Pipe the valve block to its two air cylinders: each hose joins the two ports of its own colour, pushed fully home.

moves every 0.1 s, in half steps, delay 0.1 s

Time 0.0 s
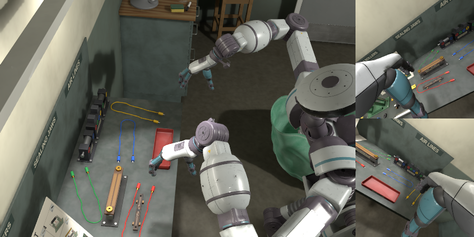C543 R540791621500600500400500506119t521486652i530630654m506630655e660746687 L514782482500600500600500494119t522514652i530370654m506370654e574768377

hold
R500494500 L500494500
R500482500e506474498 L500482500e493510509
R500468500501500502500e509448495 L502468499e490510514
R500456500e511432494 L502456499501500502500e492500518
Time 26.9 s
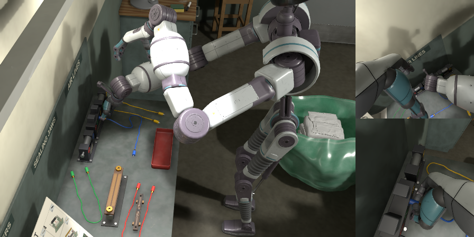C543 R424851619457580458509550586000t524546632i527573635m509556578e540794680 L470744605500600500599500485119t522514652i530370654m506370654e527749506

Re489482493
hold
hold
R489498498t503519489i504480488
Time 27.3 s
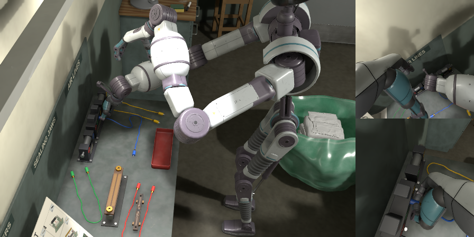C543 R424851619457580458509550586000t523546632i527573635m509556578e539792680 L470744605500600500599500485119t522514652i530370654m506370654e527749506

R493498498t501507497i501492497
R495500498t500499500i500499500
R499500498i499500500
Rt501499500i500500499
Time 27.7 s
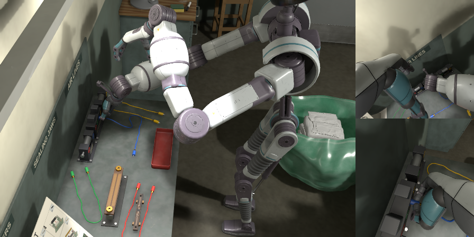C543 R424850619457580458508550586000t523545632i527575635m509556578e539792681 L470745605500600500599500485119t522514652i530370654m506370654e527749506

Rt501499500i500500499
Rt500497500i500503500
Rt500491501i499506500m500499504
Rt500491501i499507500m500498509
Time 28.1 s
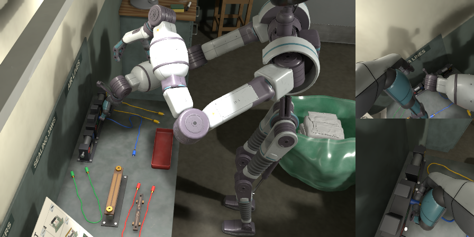C543 R424851619457580458508550586003t523543632i527577635m509556579e539793681 L470745604500600500599500485119t522514652i530370654m506370654e527749506

Rt500494501i499504500m500498509
Rt501499501i500500501m500499508
Rm500500506 Li499500500m500508500
R500500500i500499500 Li496500500m500532494
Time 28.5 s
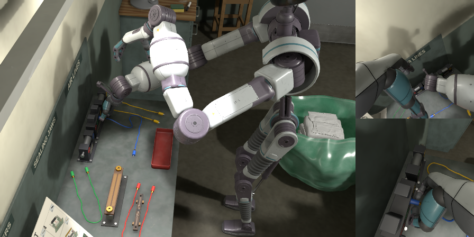C543 R424851619457580458508550586011t524536633i526581636m509554591e539793681 L470745604500600500599500485119t522514652i530370654m506372654e527749506

Li494500499m501561471
Li493500499m502563446
Rm500500501 Lm502538453
hold
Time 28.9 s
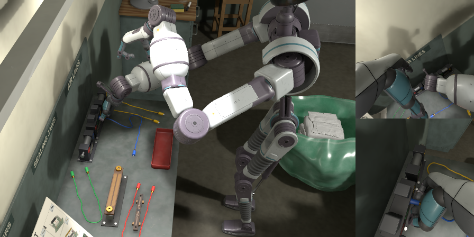C543 R424851619457580458508550586011t524536634i526581635m509554592e539793681 L470745604500600500599500485086t522514652i522371653m508443605e527749506

Lm501503491
Lm501501493
R501498502 Lt500499500i500508502
R513490506 L500500500t500495501i500512502m500500497
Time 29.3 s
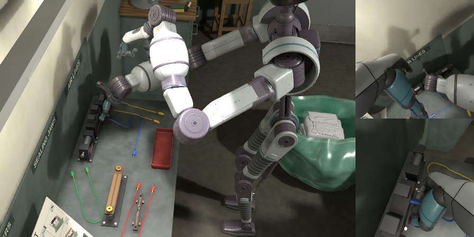C543 R424851619457580458508550586010t524536634i526581635m509554593e539793681 L470745604500600500599500485084t522513652i522372653m509445594e527749506

R526478512 Lt500492501i500514501
R535472515 Lt500491501i500511500
R538468518500498500500 Lt500490500i500510500
R542464534502492499500e512508564 Lt500490500i500510499
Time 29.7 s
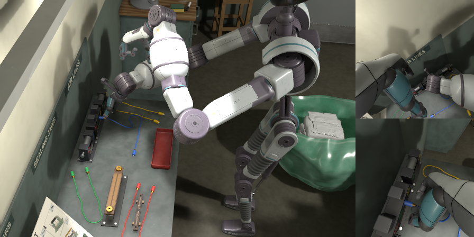C543 R431845622457580458507550586011t524536634i526581635m509554593e542796689 L470745605500600500599500485065t522503653i522389654m509445593e527749506

R544456552506486500500e515502582 Lt500489500i500511494
R548452568508482499500e519498593 Lt499489500i501510488
R552448573508478499500e523494598 Lt500490497i503509484
R551448577509476501500e525490599 Lt501490490i503509487
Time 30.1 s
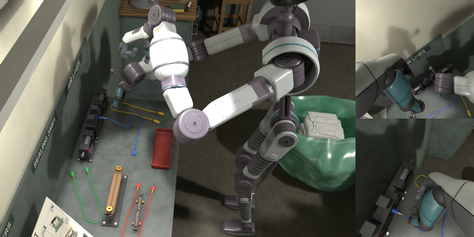C543 R441835635461582457496545589011t524536634i526581635m509554593e547796708 L469745604500600500599500485043t521489653i523404642m509445593e527749506

R551448575509476501500e529486598 Lt502489483i502509493
R551448575509478501500e530482595 Lt502491484i501509498
R551446575509478501500e531478593 Lt501491490i500505500
R551448575509476501500e536474593 Lt500491496i500505500
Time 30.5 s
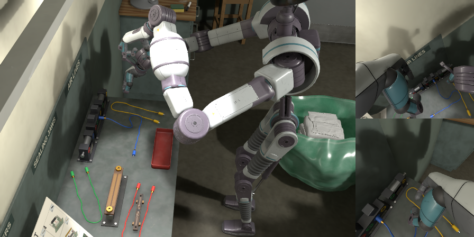C543 R453824650467584457481538590011t524536634i526581635m509554593e553793728 L470745604500600500599500485025t524476635i525415635m509445593e527749506

R551448577509476501500e540470592 Lt500491499i501504500
R551448577509476501500e543468591 Lt500493499
R553450576507476502500e549466589 Lt500497500i500502500
R553452576508476504500e555464588
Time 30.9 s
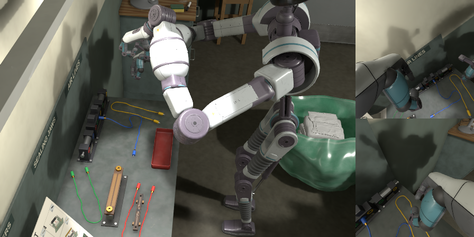C543 R465813667472586458465532588011t524536634i526581635m509554593e563786748 L470745605500600500599500485014t524466633i526419635m509446593e527749506

R552452579508476504500e559460587 Lt500498500
R555456580508478504500e565460587 Lt500500499i500502499
R555458580508478504500e573458584 Lt501494497i501508497m500500497
R555460580506476504500e580454582 Lt500499500i500499500m500500499
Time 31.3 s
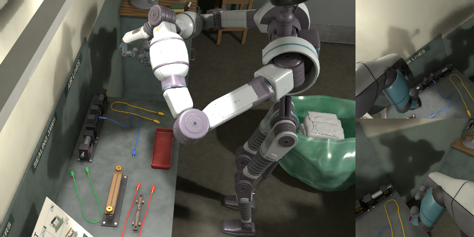C543 R475805681476588459451526583011t524536634i526581635m509554593e574780762 L470745604500600500599500485012t524466633i526420635m509446593e527749506

R555460580506476504500e590450578 Li499498501
R557468581506478506500e597448575 Lm500500502
R555466582506478506500 Lm500500501
R558472583506478504500 Li500499500
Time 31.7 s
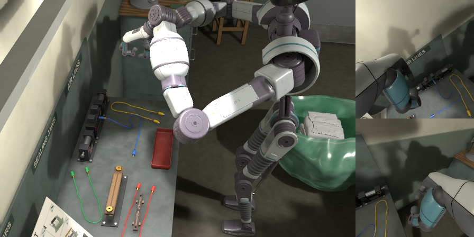C543 R488796698479589460437519575011t524536634i526581635m509554593e593769778 L470745605500600500599500485011t524464633i526420635m509446593e527749506

R556472584505478507500
R558476583505478507500
R560476583505478507500
R558476585503478508500
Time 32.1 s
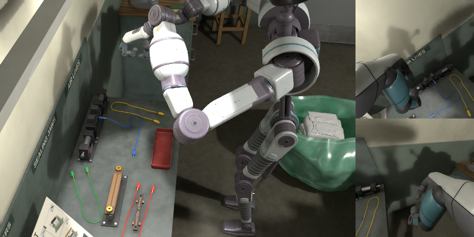C543 R500791716481590461424512564011t524536634i526581635m509554593e618755791 L470745605500600500599500485011t524464633i526419635m509446593e527749506

R558478585503478508500
R558478585503478508500
R558478583503478508500
R552478579501480508500
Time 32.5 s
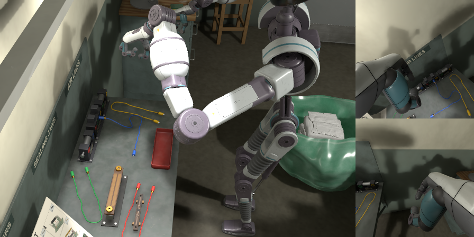C543 R515785736483590461413504549011t524536634i526581635m509554593e651726796 L470745605500600500599500485011t524464633i526419635m509446593e527749506

R546482568500482506500e588412485 L500502500
R534486554500486506500 L503520509502510499500
R522492539499492504500 L507544519504520499500
R509496520 L510566528508530497500
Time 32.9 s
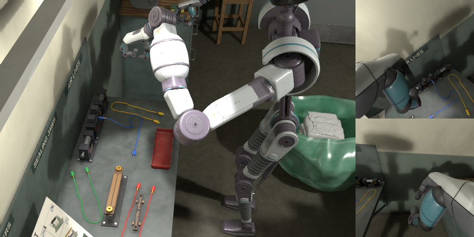C543 R523782747482590460408500540011t524536634i526581635m509554593e663713793 L470748606501600501598499480011t524464633i526419635m509446593e527750506

R502498506 L515584535510538498500
L517594541511544496500
L520598544511546496500
L518598544512546493500e531554491
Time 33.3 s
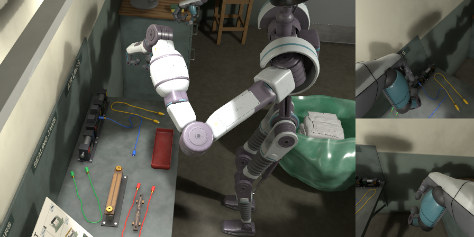C543 R524781748482590459408500540011t524536634i526581635m509554593e666711792 L474766614504600506588499453012t524464633i526419635m509446593e533762503

L518600544512546493500
L516600545510546492500
L516604545509546490500
L517602547509546490500
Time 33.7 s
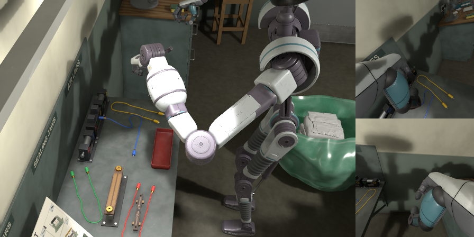C543 R524781748482590460408500540011t524536634i526581635m509554593e666711792 L479787624513599510567499426012t524464633i526419635m509446593e538773503

L517600547509546490500
L519600546507546489500
L519600546507546489500
L518600549505546490500
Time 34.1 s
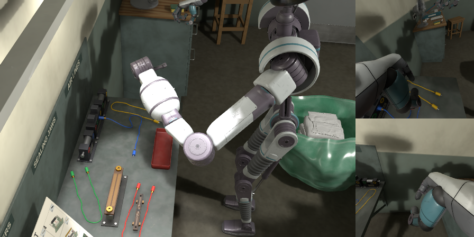C543 R524781748482590460408500540011t524536634i526581635m509554593e666711792 L483809634524597509538499407012t524464633i526419635m509446593e538784511

L518600549502544489500
L518598549502544489500
L517598547502546489500
L518596543500544489500
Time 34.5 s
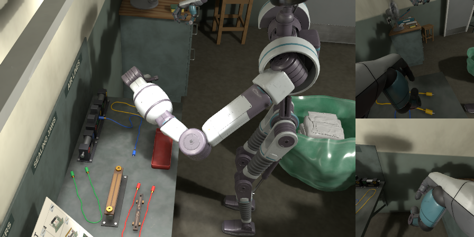C543 R524782748483590460408500540011t524536634i526581635m509554593e666711792 L488833645535594501501500400012t524464633i526419635m509446593e535795531

L517592536498540490500e479516584
L513582525497536491500e482510573
L511572513497532492500e486508562
L510562505498526494500
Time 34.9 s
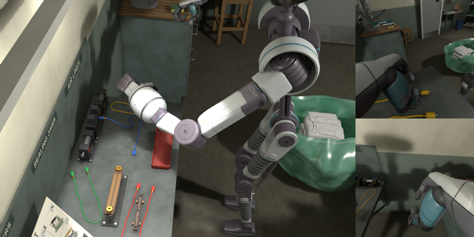C543 R524782748483590460408500540011t524536634i526581635m509554593e666711792 L492851650541590489473500404012t524464633i526419635m509446593e531798547

L506542500499518496500
L502522499499510498500
hold
hold
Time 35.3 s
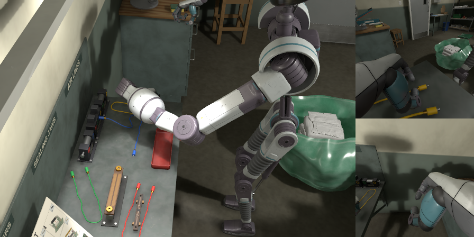C543 R524782748483590460408500540011t524536634i526581635m509554593e666711792 L493857650542590485465501406012t524464633i526419635m509446593e531799552

hold
L516514496
L528528496
L530536495
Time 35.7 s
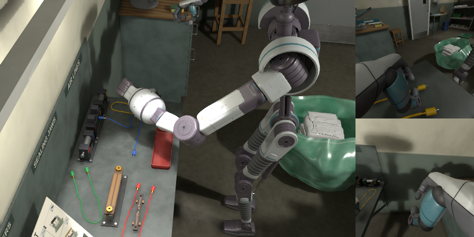C543 R524782748482590459408500540011t524536634i526581635m509554593e666711792 L495859649542590485465500406012t524464633i526419635m509446593e531800552

L518530498
L510526498
L504524501
L500520500
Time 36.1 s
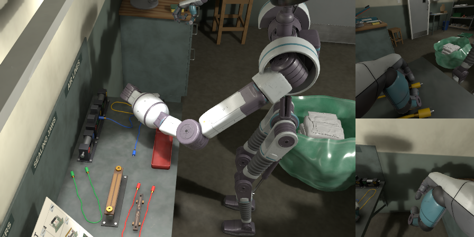C543 R524781748482590459408500540011t524536634i526581635m509554593e666711792 L499865649542590485465500406012t524464633i526419635m509446593e534803550

L498516501
L500516500
R498502501 Lt498500501
hold
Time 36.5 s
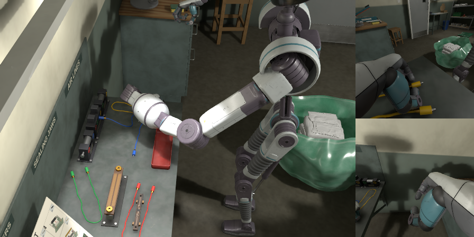C543 R524782748482590459408500540011t524536634i526581635m509554593e666711792 L498866649541590485465500406011t526464632i526420634m509446593e535804551

hold
L502510499500498500500t499494499i501505499m500500498
L502504499t500485495i502514495m500500496
Lt501475489i504522488
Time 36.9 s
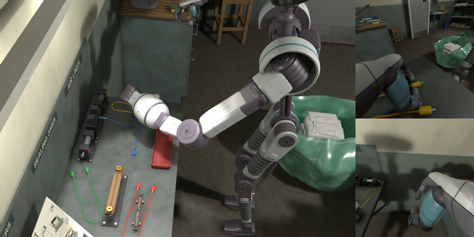C543 R524782748483590459408500540011t524536634i526581635m509554593e666711792 L499866649541590485465500406003t526459631i527425633m509446591e535804550

Lt502475488i504522487m500500496
Lt502477489m500500496
Lt503477488i504521488m500500496
Lt503476487i504523487m500500496
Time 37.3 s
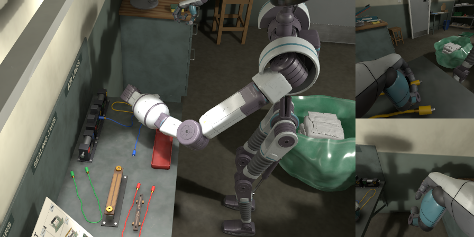C543 R524781748482590459408500540011t524536634i526581635m509554593e666711792 L499866649541590485465500406000t525455631i528427633m509445586e535804550

L501500502t503476486i504524486m500500496
L501494502
L500486500t504475485m500500496
L498476501t503478487i504521487
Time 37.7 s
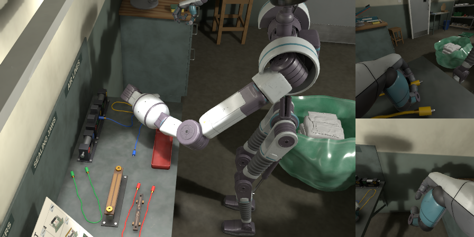C543 R524782748482590459408500540011t524536634i526581635m509554593e666711792 L499865649541590485465500406000t525455632i528427634m509445581e535804550

L500472500t502482490i503518490m500500497
L500482500t502485492i502515492m500499497
Lt501489494i501511494
Lt502490495i502510495m500498499
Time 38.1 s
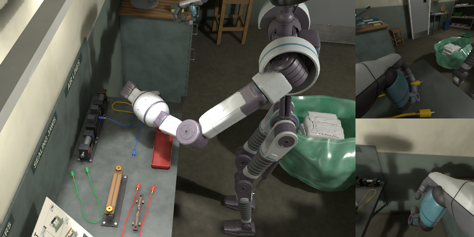C543 R524782748482590459408500540011t524536634i526581635m509554593e666711792 L498861649541590485466500406000t524455632i527427634m509445577e534803549

hold
L500496500
L501476497500496500500
L501450497502490499500m500501501e498486471
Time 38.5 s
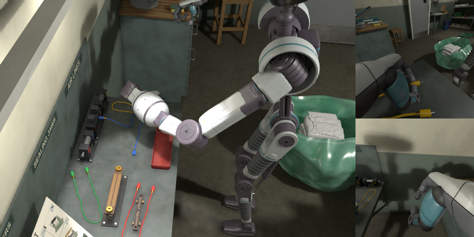C543 R524782748482590459408500540011t524536634i526581635m509554593e666711792 L499859649541590485466500406000t525455632i527427634m509443577e534803548

L499426496504482499500e498482458
L494412496504476499500
L486412490506464498500t502488494i502512494
L478416487506452500500t503485492i503514492
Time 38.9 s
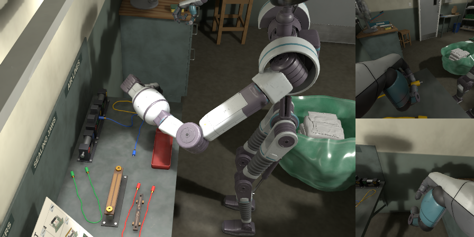C543 R524782748482590459408500540011t524536634i526581635m509554593e666711792 L497841648543590496484503401000t525455632i527427634m509444578e534799538

L472430480506444500500t503482490i503517490
L467442480509442501500t504479488i503519488
L465450479509442501500t504477486i502522486
L465456479507442502500t505474484i503524484
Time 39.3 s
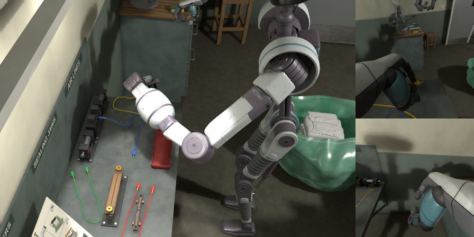C543 R524782748482590459408500540011t524536634i526581635m509554593e666711792 L490828645540590518526507404000t525455632i528428634m509444578e541798522

L465458481505440502500e534490437
L468460482506440504500i505523485
L467462480506442506500
L468468482506442506500
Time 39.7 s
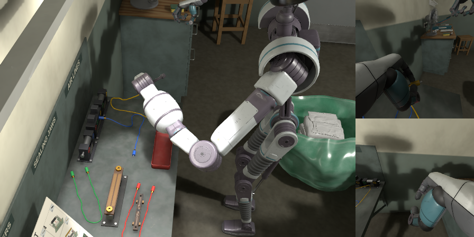C543 R524782748482590459408500540011t524536634i526581635m509554593e666711792 L482818642526590536564512424000t525455632i527427634m509444578e548796511

L469474484504442505500
L469480484502442506500
L469488484503440508500
L469494486501440508500
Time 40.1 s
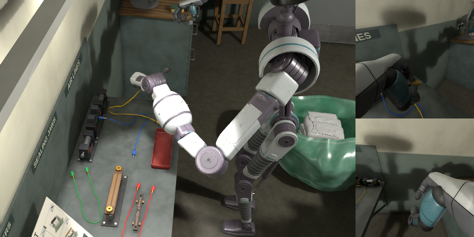C543 R524782748482590459408500540011t524536634i526581635m509554593e666711792 L475814639509589545587515453000t525455632i527427634m509444578e552798508

L469500486500440506500
L468506488498440507500
L468514488496440508500
L469520492496442508500
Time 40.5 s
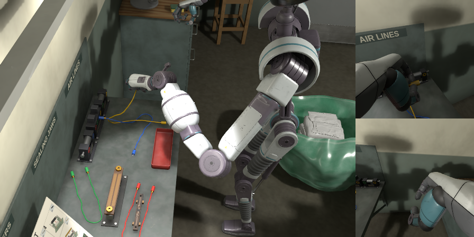C543 R524782748482590460408500540011t524536634i526581635m509554593e666711792 L468813636485588544598519494000t525455632i527427634m509444578e557809515

L469526492496440508500
L469532492496440508500
L469540492494440506500
L469544492493440505500e499534596
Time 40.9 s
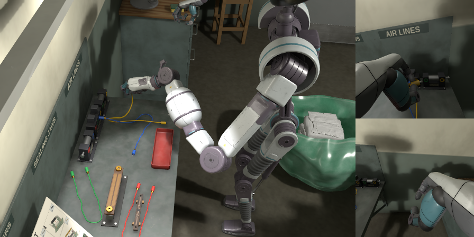C543 R524782748482590460408500540011t524536634i526581635m509554593e666711792 L459819633462587531589524539000t525455632i527427634m509444578e561823536

L468548494493440505500e492524596
L468550494491440505500e490518601
L468552494491440503500e485514605
L466550495492440503500e479504607
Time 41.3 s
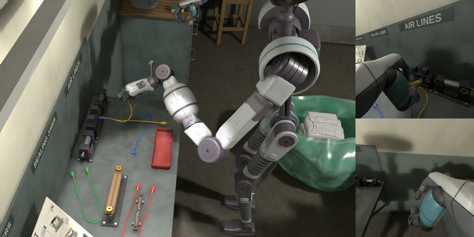C543 R524782748483590460408500540011t524536634i526581635m509554593e666711792 L453828631452587512567528568000t525455632i527427634m509444578e560827551

L464552496492440503500e474494609
L464550496490440502500e471482613
L463552497492442501500e466472612
L460552500492448501500e462462607
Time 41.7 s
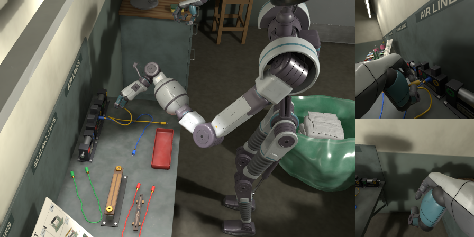C543 R524781748482590460408500540011t524536634i526581635m509554593e666711792 L443839628451586484527533591000t525455632i527427634m509444578e554824579

L461550504491458499500e461458593
L464544507493470498500e456452573
L468534505496478499500e456450550
L474524503497484499500e460452536
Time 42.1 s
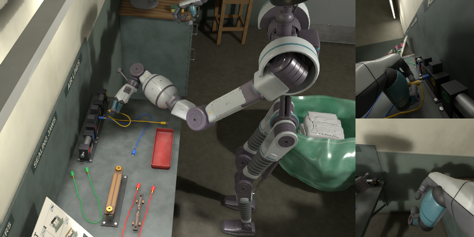C543 R524782749483590460408500540011t524536634i526581635m509554593e666711792 L436848628456584469506537593000t525455632i527427634m509444578e547817592

L487516500499490498500e475470520
hold
Lt504476485i505522486
Lt504480488i504519489m500499499
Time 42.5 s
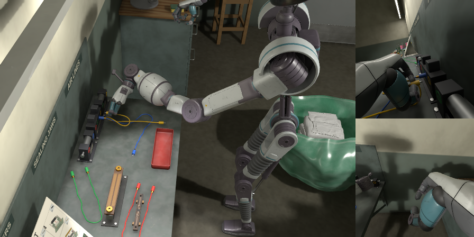C543 R524782748483590459408500540011t524536634i526581635m509554593e666711792 L434850628459584466500538593000t525455632i527427634m509444578e542810597

Lt503483490i503516491m500499497
Lt503487493i503512494
Lt502490494i502510495m500500499
Lm500500502
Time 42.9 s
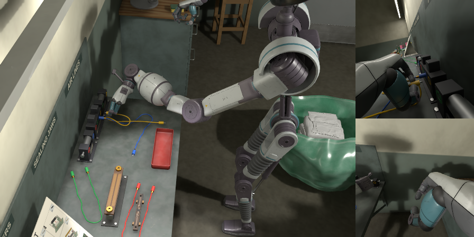C543 R524782748482590459408500540011t524536634i526581635m509554593e666711792 L434850628459584466500537593000t526455632i528427634m509443575e542810597

hold
hold
L498500501
L492502501499502498500
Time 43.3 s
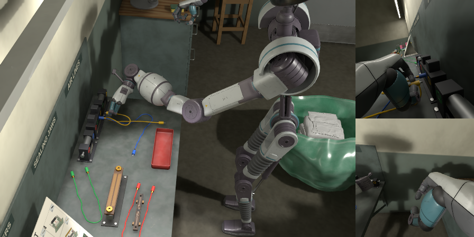C543 R524782748482590459408500540011t524536634i526581635m509554593e666711792 L434850628459584466500537593000t525455632i527428634m509443577e542810597

L485502499499504498500e486486497
L481500500499504498500e480482492
L480500499501504497500t502487494i502511495m500501501e481482494
L485502499t502489495i501510496e486486497
